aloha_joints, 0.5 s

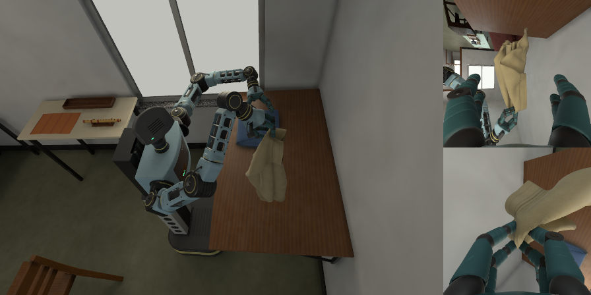R joints 128 5 -70 59 -101 105 51, 533 -15 572, 63 2 -78, -78 -1 -63, 0, tips 19 -5 131, 19 11 132, -19 8 132, -19 -7 132. L joints 94 81 -81 92 -25 73 22, 485 269 380, 20 -92 -34, 98 21 -1, 112, tips 19 66 131, 19 -66 131, -19 -66 131, -19 66 131. Torso joints 690. Base. Camera 499 -617 1326, -16 57 -81, 99 9 -13
[1.646, 1.405, -1.416, 1.606, -0.433, 1.274, 0.377, 1.00, 0.019, 0.066, 0.131, 0.019, -0.066, 0.131, -0.019, -0.066, 0.131, -0.019, 0.066, 0.131, 2.234, 0.093, -1.229, 1.026, -1.756, 1.829, 0.899, 0.00, 0.019, -0.005, 0.131, 0.019, 0.011, 0.132, -0.019, 0.008, 0.132, -0.019, -0.007, 0.132, 0.690, 0.000, 0.000, 0.000]

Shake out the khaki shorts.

[1.646, 1.406, -1.415, 1.607, -0.433, 1.273, 0.377, 1.00, 0.019, 0.066, 0.131, 0.019, -0.066, 0.131, -0.019, -0.066, 0.131, -0.019, 0.066, 0.131, 2.251, 0.072, -1.248, 0.986, -1.726, 1.849, 0.454, 0.00, 0.019, 0.020, 0.115, 0.019, -0.026, 0.106, -0.019, -0.027, 0.106, -0.019, 0.029, 0.105, 0.690, 0.000, 0.000, 0.000]
